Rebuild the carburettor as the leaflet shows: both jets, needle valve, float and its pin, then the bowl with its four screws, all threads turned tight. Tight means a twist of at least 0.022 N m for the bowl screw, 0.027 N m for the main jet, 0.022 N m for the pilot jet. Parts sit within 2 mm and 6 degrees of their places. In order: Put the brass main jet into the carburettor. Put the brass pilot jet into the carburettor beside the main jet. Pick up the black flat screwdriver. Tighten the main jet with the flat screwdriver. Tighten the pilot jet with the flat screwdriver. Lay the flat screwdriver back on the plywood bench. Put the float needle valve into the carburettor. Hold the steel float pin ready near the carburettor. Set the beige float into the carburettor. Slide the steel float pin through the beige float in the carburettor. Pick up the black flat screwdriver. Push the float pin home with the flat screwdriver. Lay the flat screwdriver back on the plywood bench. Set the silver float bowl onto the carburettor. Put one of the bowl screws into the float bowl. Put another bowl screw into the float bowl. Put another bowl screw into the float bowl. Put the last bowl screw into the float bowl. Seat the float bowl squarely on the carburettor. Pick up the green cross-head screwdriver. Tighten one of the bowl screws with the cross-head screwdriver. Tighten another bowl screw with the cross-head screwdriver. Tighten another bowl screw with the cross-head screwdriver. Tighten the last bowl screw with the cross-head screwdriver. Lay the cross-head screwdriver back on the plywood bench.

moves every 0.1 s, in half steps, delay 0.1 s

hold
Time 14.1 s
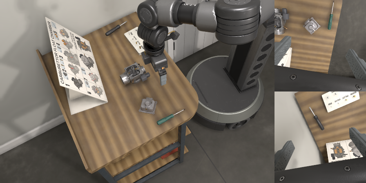C560 R445722525500600500535500406110e494619503 L491719395500600500535500406110e544631370

Re498494506
Re497480518
Re496468528
Re496468530
hold
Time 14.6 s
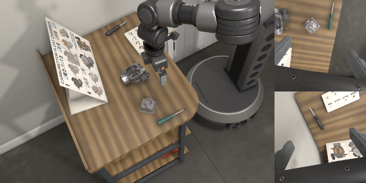C560 R445722524500600500535500406110e493615507 L491720395500600500535500406110e544631370

hold
hold
hold
B500500501
B500500506
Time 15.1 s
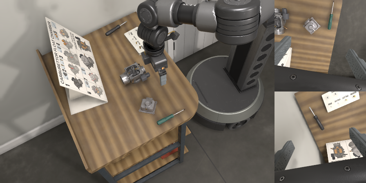C560 R445722524500600500535500406110e493614508 L491720394500600500535500406110e544631370

B500500515
B500500524
L503500497 B500500531
R502498494 L504500495 B500500539
B500500547
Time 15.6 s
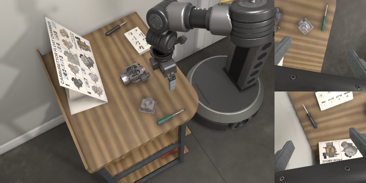C560 R443722513500600500541500409110e493614501 L499720387500600500542500409110e552631367

B500500554
B500500560
L503500499 B500500566
B500500572
R502500497 B500500577
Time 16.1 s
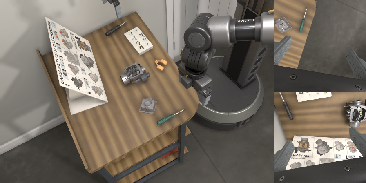C560 R445722476500600500562500421110e497614474 L529719366500600500562500421110e587631358

B500500581
B500500583
R502498501 B500500585
L501498501 B500500587
B500500589
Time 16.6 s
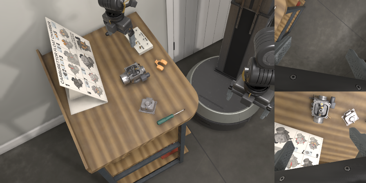C560 R458722435500600500580500440110e506614450 L568720351500600500580500440110e621631359

B500500588
B500500587
B500500585
B500500582
B500500580
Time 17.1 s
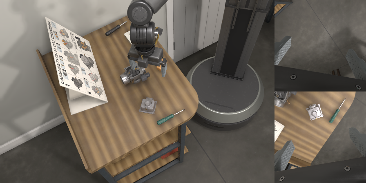C560 R486722394500600500595500468110e527614423 L617720349500600500595500468110e665631372

B500500576
B500500572
B500500567
R498500502 L498500502 B500500560
B500500552
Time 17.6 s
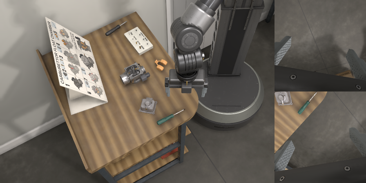C560 R519722368500600500600500494110e551614406 L656720358500600500600500494110e698631394

L496498501 B500500545
R496500500 B500500538
R496500500 B500500531
L498500500 B500500522
B500500514
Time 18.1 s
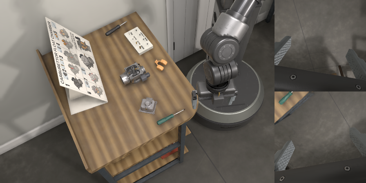C560 R539722357500600500600500509110e568614399 L677719368500600500600500509110e715631412

R496500502 L496500500 B501500506
B507500501
L496500498 B518500500
B531500500
B542500500
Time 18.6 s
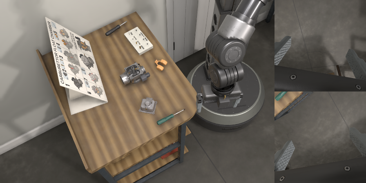C560 R541721351500600499600500510110e570614392 L678719363500600499600500510110e716631406

B551500499
B558500499
B562500500
B561500500
B556500500
